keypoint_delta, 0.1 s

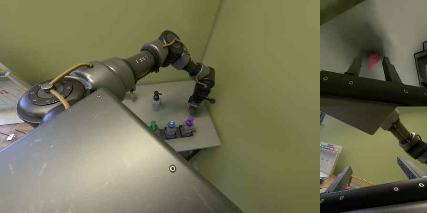R -55 445 123, -53 -50 68, 83 -47 29, 110. L 217 682 424, 0 100 0, -48 0 -88, 46. Base. Head 43 56. Camera 708, 0 83 55, 100 0 0

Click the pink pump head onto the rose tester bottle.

R500500500 L500510500515500528485500473 B500500500 E500500
